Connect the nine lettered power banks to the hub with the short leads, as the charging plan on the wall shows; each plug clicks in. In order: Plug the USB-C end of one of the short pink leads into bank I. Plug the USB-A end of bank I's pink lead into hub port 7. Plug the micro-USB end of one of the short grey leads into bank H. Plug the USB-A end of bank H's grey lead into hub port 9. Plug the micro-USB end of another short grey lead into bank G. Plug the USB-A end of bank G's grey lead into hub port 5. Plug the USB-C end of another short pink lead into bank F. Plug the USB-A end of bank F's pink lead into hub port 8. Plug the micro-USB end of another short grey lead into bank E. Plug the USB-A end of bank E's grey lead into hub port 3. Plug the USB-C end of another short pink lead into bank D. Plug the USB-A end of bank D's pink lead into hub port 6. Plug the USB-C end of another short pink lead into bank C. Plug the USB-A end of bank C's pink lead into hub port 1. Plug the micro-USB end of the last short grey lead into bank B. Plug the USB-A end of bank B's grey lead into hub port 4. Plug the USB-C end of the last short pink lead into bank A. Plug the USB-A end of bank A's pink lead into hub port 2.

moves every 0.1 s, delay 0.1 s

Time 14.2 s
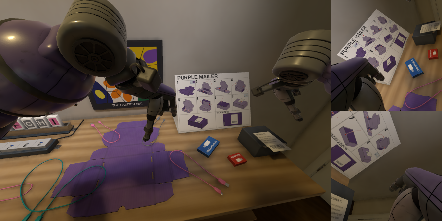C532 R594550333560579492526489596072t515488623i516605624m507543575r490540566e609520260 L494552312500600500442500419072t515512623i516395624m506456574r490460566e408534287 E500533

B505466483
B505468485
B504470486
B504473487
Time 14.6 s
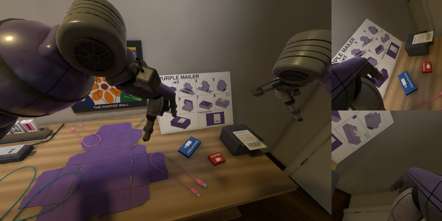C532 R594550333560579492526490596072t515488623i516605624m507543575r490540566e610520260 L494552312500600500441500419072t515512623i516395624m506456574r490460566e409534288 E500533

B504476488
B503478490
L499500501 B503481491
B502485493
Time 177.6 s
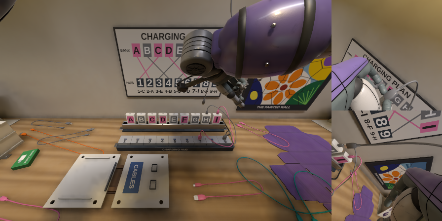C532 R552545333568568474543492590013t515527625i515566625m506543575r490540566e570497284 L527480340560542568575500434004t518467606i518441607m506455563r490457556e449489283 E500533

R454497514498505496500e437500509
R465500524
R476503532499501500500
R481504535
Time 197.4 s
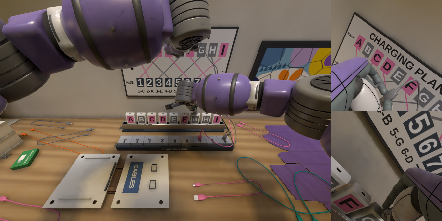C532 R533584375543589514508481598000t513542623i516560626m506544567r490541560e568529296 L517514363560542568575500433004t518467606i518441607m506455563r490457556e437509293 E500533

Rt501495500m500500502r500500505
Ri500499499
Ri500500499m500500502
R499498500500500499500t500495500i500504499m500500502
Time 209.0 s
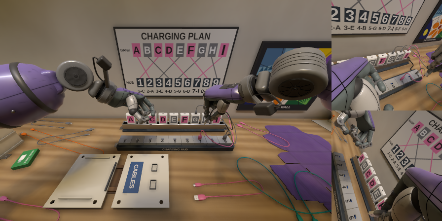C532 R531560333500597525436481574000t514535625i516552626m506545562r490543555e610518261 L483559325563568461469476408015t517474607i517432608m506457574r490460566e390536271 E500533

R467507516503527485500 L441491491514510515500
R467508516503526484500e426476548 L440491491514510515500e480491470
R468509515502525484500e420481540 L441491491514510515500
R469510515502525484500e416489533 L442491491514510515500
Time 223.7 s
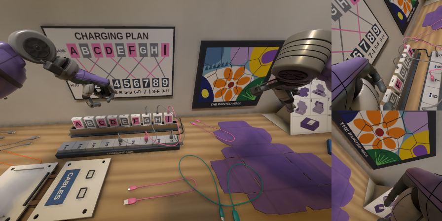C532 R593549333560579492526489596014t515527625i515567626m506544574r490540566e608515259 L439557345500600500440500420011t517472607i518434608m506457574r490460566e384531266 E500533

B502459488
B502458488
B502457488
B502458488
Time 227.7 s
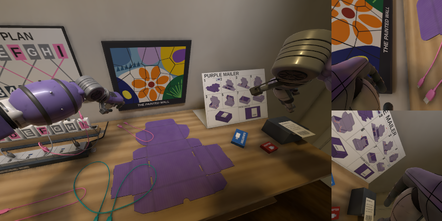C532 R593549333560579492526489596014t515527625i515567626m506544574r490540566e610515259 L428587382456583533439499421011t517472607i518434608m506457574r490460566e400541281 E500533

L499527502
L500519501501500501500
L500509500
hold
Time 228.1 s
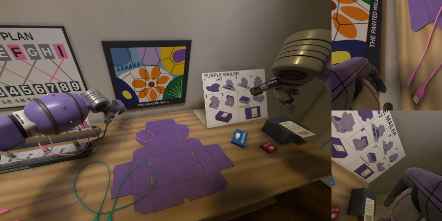C532 R593549333560579492526489596014t515527625i515567626m506544574r490540566e610515259 L428597383454582535439500421011t517472607i518434608m506457574r490460566e402547282 E500533

hold
L500500500
L500501500
L501506499500499500500
L501512498500497500500
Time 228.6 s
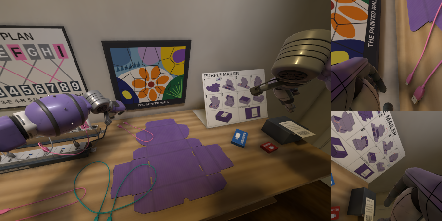C532 R593549333560579492526489596014t515527625i515567626m506544574r490540566e610515259 L428597383454582535439500421011t517472607i518434608m506457574r490460566e402548282 E500533

L503520496500496500500e503506501
L503525495500495499500
L503525496500495499500
L502521497
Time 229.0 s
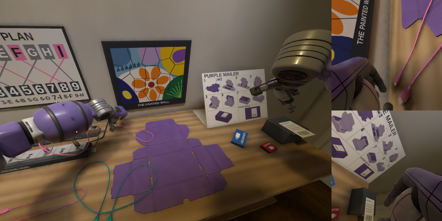C532 R593550333560579492526489596014t515527625i515567626m506544574r490540566e610515259 L428606381453582532444500417011t517472607i518434608m506457574r490460566e403550282 E500533

L501515499
L500509500
L500504500
hold
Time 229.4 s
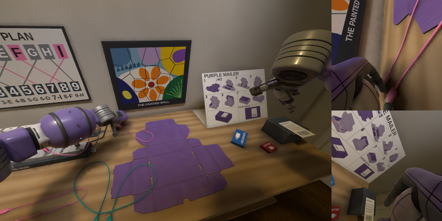C532 R593550333560579492526489596014t515527625i515567626m506544574r490540566e610515259 L429612381452582531445500416011t517472607i518434608m506457574r490460566e404554282 E500533

L500500500
hold
L500501500t500497500i500503500
L500503500500499501500t500497499i500502499
L500505500t500498500i500502500
L500504501499500501500t500497500i501505500
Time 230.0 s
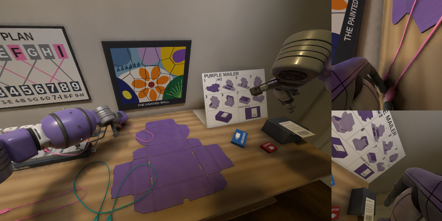C532 R593550333560579492526489596014t515527625i515567626m506544574r490540566e610515259 L429612381452582531446500416008t517469606i518436607m506457574r490460566e404554282 E500533

L500504500t500497500i500504501
Lt500497500i500504501
Lt500497500i501505500
Lt500502499i500501499
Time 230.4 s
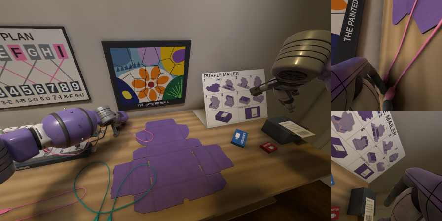C532 R593550333560579492526489596014t515527625i515567626m506544574r490540566e610515259 L429612381452582531446500416005t517467607i518439608m506457574r490460566e405554282 E500533

Lt500498498i501504497m500500499r500500499
Lt501494496i502507496m500500497r500500497
Lt501491496i502509496
Lt501493497m500500497r500500497
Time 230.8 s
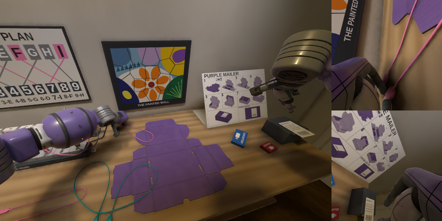C532 R593550333560579492526489596014t515527625i515567626m506544574r490540566e610515259 L429612381452582531446500416003t518466605i518440607m507457572r490460564e405555282 E500533

L499504499t501493497m500500497r500500497
L499500499i502509496m500500497
L499495499m500500497r500500497
L499490500t500492496m500500497r500500497
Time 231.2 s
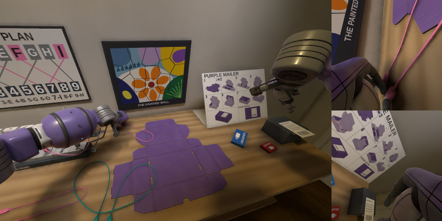C532 R593550333560579492526489596014t515527625i515567626m506544574r490540566e610515259 L429612381452582531446500416003t518466606i519440607m507457569r490460561e405554282 E500533

L501486500t500493497i500508497m500500497
L505489496t500496498i499505498m500500497r500499497
L510495492t501497499i500504498m500500497
L516500486m500499498
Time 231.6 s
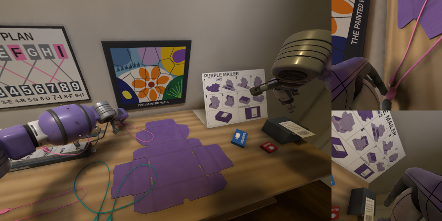C532 R593550333560579492526489596014t515527625i515567626m506544574r490540566e610515259 L430607380451582531446499416003t517466606i518441608m507457565r490459557e404552282 E500533

L522501481r500498499
L524500478e496500497
L524501479t501495497i501504498e498500499
L519503484500500500500t501494497i501505498m500499499e500502500
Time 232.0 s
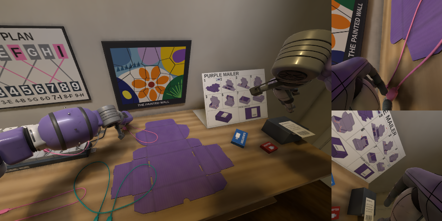C532 R593550333560579492526489596014t515527625i515567626m506544574r490540566e610515259 L439607372451582531446499416003t518467607i519441608m507456564r490457556e402553281 E500533

L513506489t501493496i501506497e501503500
L507509494t500494497i500505498
L503511498t500496498i500503499
L500510500
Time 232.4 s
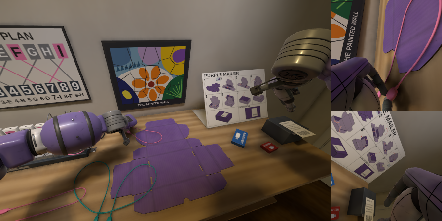C532 R593549333560579492526489596014t515527625i515567626m506544574r490540566e610515259 L444610368451582531446499416004t518466606i518441608m507455563r490457556e402554281 E500533

L500507500t500497499
Lt500499500i500501500
Lt501501501i500500499
Lt501502501i500499500
Lt501503501i500498500
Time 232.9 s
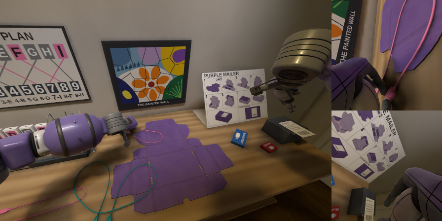C532 R593549333560579492526489596014t515527625i515567626m506544574r490540566e610515259 L444612368451582531446500416004t517466606i518440608m507455563r490457556e403555281 E500533

Lt501504502i500497500
Lt500506501i499494500m500501502r500501502
Lt500506501i499494500m500501505r500501505
Li499496500m500500506r500503506
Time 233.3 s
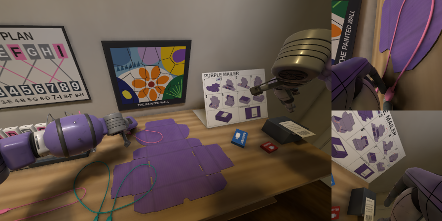C532 R593549333560579492526489596014t515527625i515567626m506544574r490540566e610515259 L444612368451582531446499416008t517469607i518438608m507455563r490457556e403555281 E500533

Lt500503499i500499500m500500506r500502506
L499500500500500499500m500500506r500501505
L500500500497500496500i500501500m500501505
L499500501494500491500t500499499i500501499m500501504r500500502
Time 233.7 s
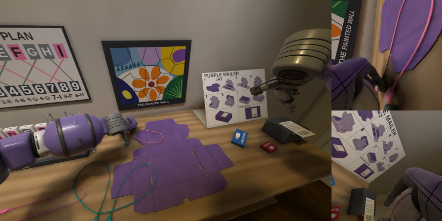C532 R593549333560579492526489596014t515527625i515567626m506544574r490540566e610515259 L444612368452582531446499416015t517475606i517433608m507456570r490460564e403555280 E500533

L499500501489500484500t500496499i500504498m500501500r499500500
L499500501486500479500t500493499i501506498m500500497r500500497
L499499501484500475500t501493498i501506498m500500497
L499498501484500475500t500501501i499497501m500500502r500500502
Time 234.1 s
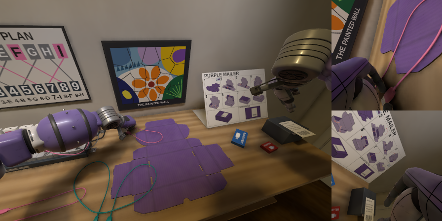C532 R593549333560579492526489596014t515527625i515567626m506544574r490540566e610515259 L444613368469593519446499416010t517472605i518437606m507457572r490460564e402554280 E500533

L499498501487500480500i499495502m500500502
L500499500492500486500m500500502r500500503
L500500500496500492500m500500501
hold
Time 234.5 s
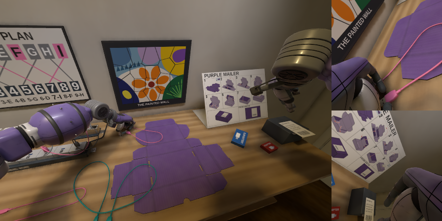C532 R593549333560579492526489596014t515527625i515567626m506544574r490540566e611515259 L445612367495600502445499416011t517472606i517435607m507457573r490460566e402554280 E500533

hold
hold
L501504500t500499500i500501500
L501508500t500497499i500503499m500500499r500500499
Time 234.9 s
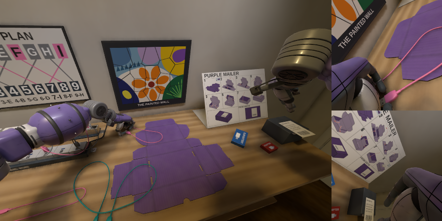C532 R593549333560579492526489596014t515527625i515567626m506544574r490540566e610515259 L445613367499600500445500416012t517472606i517434608m507457574r490460566e402555280 E500533

L500507500t500498500i500502500m500499500r500501500
L500505499499501500500t500496500i500504501
Lr500500501
Li500504501
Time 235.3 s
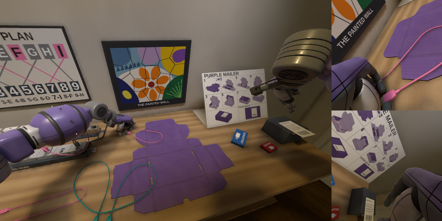C532 R593549333560579492526489596014t515527625i515567626m506544574r490540566e610515259 L445614368500600500445500417008t517470606i518437607m507456574r490460566e403556281 E500533

Lt500497501i500504501
Li500504501
Lt500501500i500500501
Lt501498498i501503498m500500499r500500498
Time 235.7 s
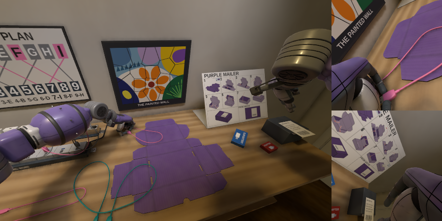C532 R593549333560579492526489596014t515527625i515567626m506544574r490540566e610515259 L446613368500600500445500417005t517467607i518439608m507456574r490460567e403556281 E500533

Lt501495497i501506497m500500497r500500497
Lt501492496i501508496
Lt501493497i501507497m500500497r500500497
Lt501492497i502508497m500500497r500500497
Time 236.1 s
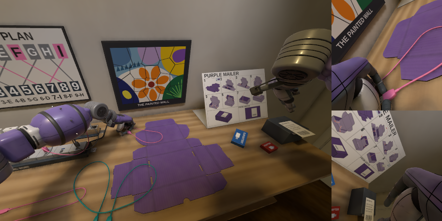C532 R593549333560579492526489596014t515527625i515567626m506544574r490540566e610515259 L446614368500600500445500417004t518467605i518440606m507456571r490460564e403556281 E500533

Lm500500497
Lm500500497r500500497
Lm500500497
L499503499m500500497r500499497
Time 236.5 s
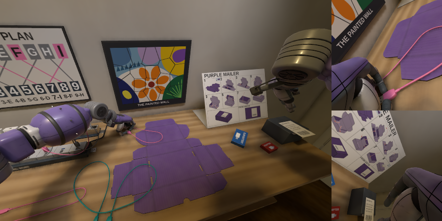C532 R593549333560579492526489596014t515527625i515567626m506544574r490540566e610515259 L445614368500600500445500417004t518466606i519440607m507456568r490460561e403556281 E500533

L499500499
L499495499i500509497m500500497r500499498
L499484499
L500470500t501492496i501509496m500499498r500499498e495484500
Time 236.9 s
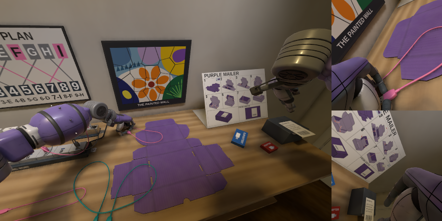C532 R593549333560579492526489596014t515527625i515567626m506544574r490540566e610515259 L445612367500600499445499417004t518466606i518440608m507456564r490459558e403555280 E500533

L502455500500499499500e494478500
L503445499499497498500e494475500
L508439497498493494500e495475501
L513438496496490492500e497476500
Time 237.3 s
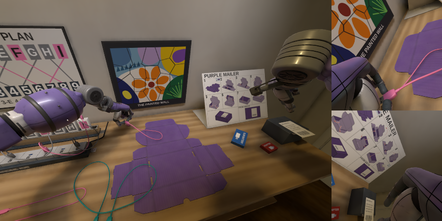C532 R593550333560579492526489596014t515527625i515567626m506544574r490540566e610515259 L446594367502600499447500415004t518467606i519440608m507455563r490458556e400548281 E500533

L516437495495488490500e500476502
L517438494494487489500e502475503
L518438494495486489500
L518440494495486489500
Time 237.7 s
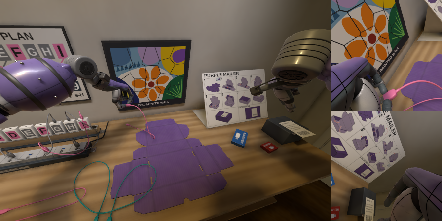C532 R593549333560579492526489596014t515527625i515567626m506544574r490540566e610515259 L453568364517598494463501407004t518467606i519440608m507455563r490458556e400537281 E500533

L518438494496487488500
L518438493497487488500
L518439493498486488500e506473500
L518439492498486488500
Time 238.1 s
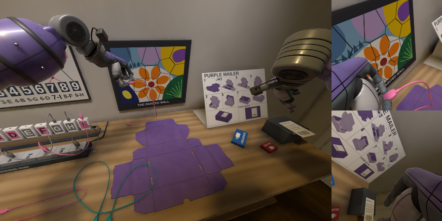C532 R593549333560579492526489596014t515527625i515567626m506544574r490540566e610515259 L461542362534594495482501402004t518467606i519440608m507455563r490458556e402528282 E500533

L518438492499486487500
L520440492499486487500
L526448490500485487500
L535453486501482486500
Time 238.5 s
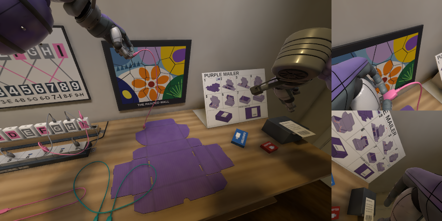C532 R593549333560579492526489596014t515527625i515567626m506544574r490540566e611515259 L470517359551586502502501400004t518467606i519440608m507455563r490458556e406517283 E500533

L545461482503480485500e511478499
L550466480504478484500e514476499
L552470479505478484500
L554470478505478484500
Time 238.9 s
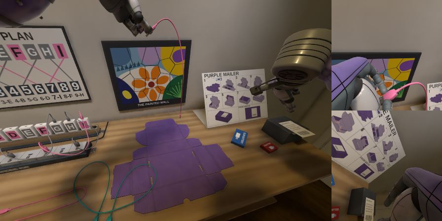C532 R593549333560579492526489596014t515527625i515567626m506544574r490540566e610515259 L486503354563575519527502404004t518467606i519440608m507455563r490458556e411508282 E500533

L555470479507478485500
L554470479508478486500
L555470479510478486500e559475504
L551472480509479487500e561479501
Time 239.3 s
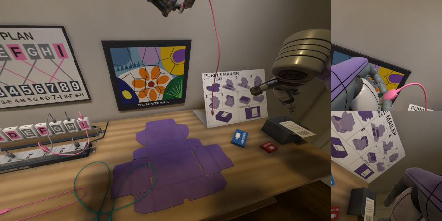C532 R593549333560579492526489596014t515527625i515567626m506544574r490540566e610515259 L511488345566556550559502419004t518467606i519440608m507455563r490458556e426498284 E500533

L540479485507484490500
L526486490505489493500
L511494496
hold
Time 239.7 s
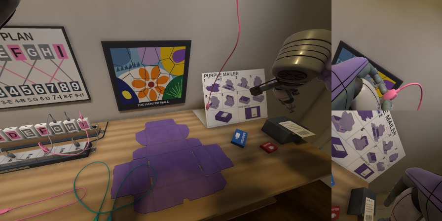C532 R593549333560579492526489596014t515527625i515567626m506544574r490540566e610515259 L525480340560543567574500433004t518467606i519440608m507455563r490458556e447491284 E500533

hold
hold
hold
hold
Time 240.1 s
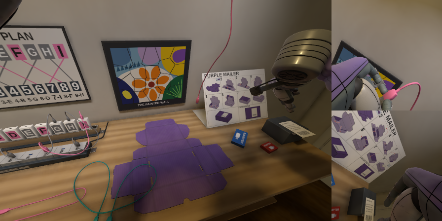C532 R593549333560579492526489596014t515527625i515567626m506544574r490540566e610515259 L526480340560542568575500433004t518467606i519440608m507455563r490458556e448490284 E500533

hold
hold
hold
hold
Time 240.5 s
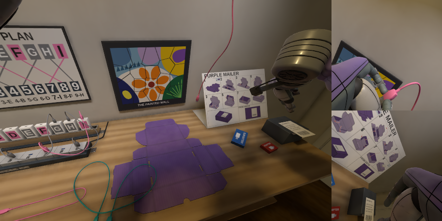C532 R593549333560579492526489596014t515527625i515567626m506544574r490540566e610515259 L526480340560542567574500433004t518467606i519440608m507455563r490458556e448490284 E500533

hold
hold
B500502500
B500504501
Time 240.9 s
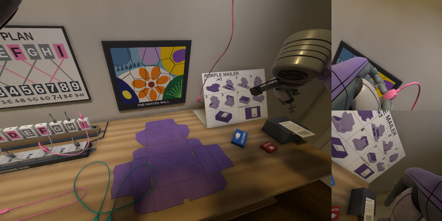C532 R593549333560579492526489596014t515527625i515567626m506544574r490540566e610515259 L526480340560542567574500433004t518467606i519440608m507455563r490458556e448490284 E500533

B500507502
L499500500 B499509503
B499512503
Lt500492497i501509495r500499500 B499515504
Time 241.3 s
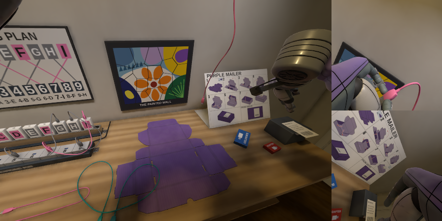C532 R593550333560579492526489596014t515527625i515567626m506544574r490540566e611515259 L526480340560542567574500433004t518467606i519440608m507455563r490458556e449490284 E500533

B499517504
B499519505
B499522506
B498525507
